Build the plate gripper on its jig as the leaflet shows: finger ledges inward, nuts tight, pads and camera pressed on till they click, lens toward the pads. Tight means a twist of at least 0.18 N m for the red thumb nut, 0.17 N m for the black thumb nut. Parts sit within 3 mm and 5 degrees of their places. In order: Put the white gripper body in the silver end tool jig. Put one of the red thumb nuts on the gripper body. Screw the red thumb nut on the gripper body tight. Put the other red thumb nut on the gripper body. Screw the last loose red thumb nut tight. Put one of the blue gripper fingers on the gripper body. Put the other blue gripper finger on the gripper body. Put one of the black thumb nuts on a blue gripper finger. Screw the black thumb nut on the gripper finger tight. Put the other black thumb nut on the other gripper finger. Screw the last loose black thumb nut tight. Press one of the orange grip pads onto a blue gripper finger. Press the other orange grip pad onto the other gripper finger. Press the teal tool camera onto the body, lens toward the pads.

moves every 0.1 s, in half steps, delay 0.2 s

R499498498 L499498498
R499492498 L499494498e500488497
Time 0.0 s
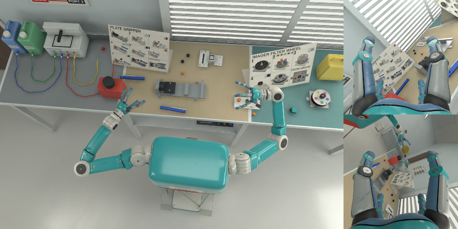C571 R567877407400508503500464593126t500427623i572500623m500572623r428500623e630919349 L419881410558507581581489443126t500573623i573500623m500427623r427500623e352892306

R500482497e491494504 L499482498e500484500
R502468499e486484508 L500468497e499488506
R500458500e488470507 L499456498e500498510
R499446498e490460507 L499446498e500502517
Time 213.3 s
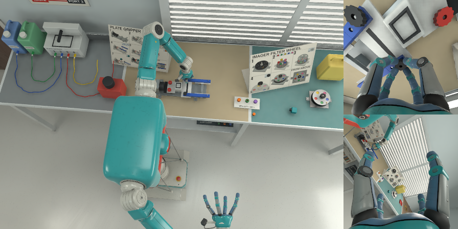C571 R533822266499508600593463504126t500427623i572500623m500572623r428500623e482870211 L494936463500600500400500493019t500516623i516500623m500484623r484500623e452826480

L500498500500450500500t500503500i503500500m500497500r497500500
L499498498500420500500t500503500i504500500m500496500r497500500
L499498498500398500500t500503500m500497500
L498498501499386498500
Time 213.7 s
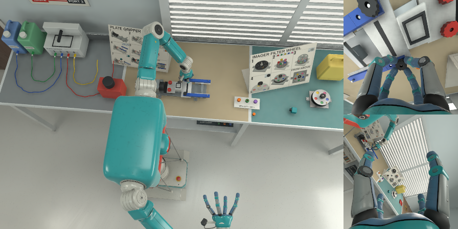C571 R533822266499508600593463504126t500427623i572500623m500572623r428500623e482870211 L495936463500600500410500457026t500520623i519500623m500481623r480500623e451827480

L498498501499386498500
L497498500499384498500i501500500m500499500r498500500
L498498501500384500500t500501500i501500500e484516502
L500498500500384500500i501500500m500499500
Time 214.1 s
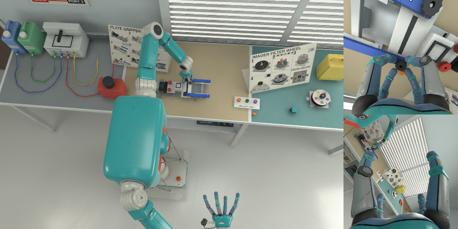C571 R533822266499508600593463504126t500427623i572500623m500572623r428500623e482870211 L495936463500600500473500404029t500522623i521500623m500479623r479500623e450828480

L498498501499384498500
L500496500499386498500
L497498500500384500500i501500500
L498498501500384500500m500499500
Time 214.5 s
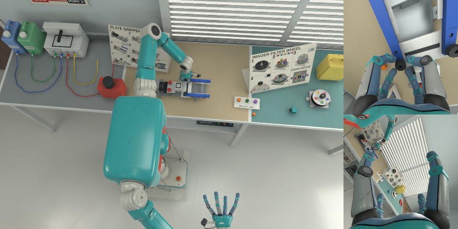C571 R533822266499508600593463504126t500427623i572500623m500572623r428500623e482870211 L495936463500600500556500417031t500522623i522500623m500478623r478500623e447831481

L498498501499384498500
L500498500499384498500
L499498498499384498500
L497498500500384500500
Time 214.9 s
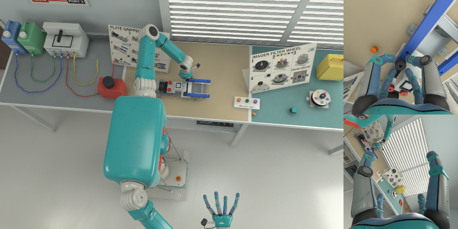C571 R533822266499508600593463504126t500427623i572500623m500572623r428500623e482870211 L495936463500600499599500489032t500522623i523500623m500477623r477500623e443834481

L497498500500384500500
L500498500500386500500
L500498500499384498500
L498498501499384498500
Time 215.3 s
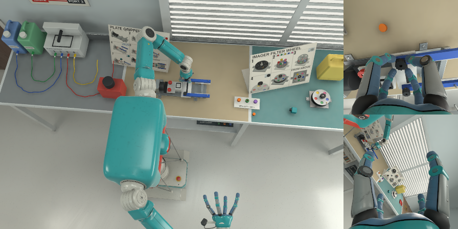C571 R533822266499508600593463504126t500427623i572500623m500572623r428500623e482870211 L495936463500600500573500568032t500522623i523500623m500477623r477500623e439840480

L498498501500384500500
L500498500500384500500
L500498500500384500500
L497498500499384498500
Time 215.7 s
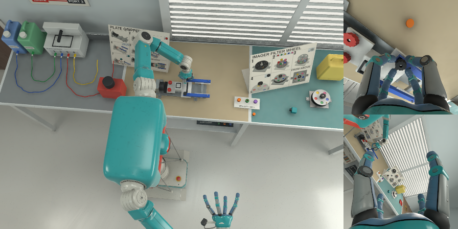C571 R533822266499508600593463504126t500427623i572500623m500572623r428500623e482870211 L495936463500600500496500600032t500522623i523500623m500477623r477500623e433848479

L497496500499388498500
L497498500500410500500
L500498500500434500500
L500498500500464500500
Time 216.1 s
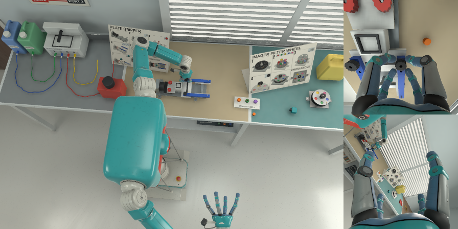C571 R533822266499508600593463504126t500427623i572500623m500572623r428500623e482870211 L494936463500600500426500568032t500522623i523500623m500477623r477500623e428856476

L500498500
hold
hold
L498498501500506500500t500496500i496500500m500503500r505500500
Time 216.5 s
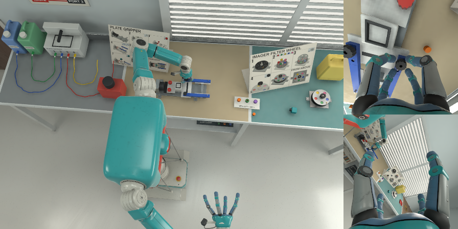C571 R533822266499508600593463504126t500427623i572500623m500572623r428500623e482870211 L495936463500600500416500555032t500522623i523500623m500477623r477500623e428858475

L498498501500514500500m500504500
L500498500500532500500t500496500i496500500r506500499
L500498500500552500500t500496500i495500500m500504500r506500499e512476509
L499498498500578500500t500496500i495500500m500504500r505500500
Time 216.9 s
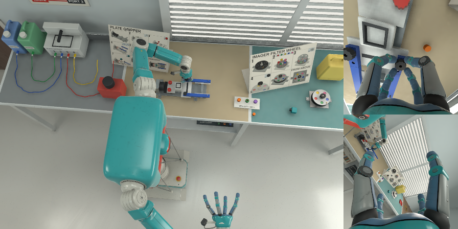C571 R533822266499508600593463504126t500427623i572500623m500572623r428500623e482870211 L495936463500600500424500565025t500519623i519500623m500480623r482500623e428857476

L499498498500600500500t500496500i495500500m500504500r499500500
L499498498500612500500t500497499i496500498m500504499r505500498
L499498498500614500500t500491495i487500493m500513494r515500492
L499498498501612502500t500485491i480500487m500520488r523500486
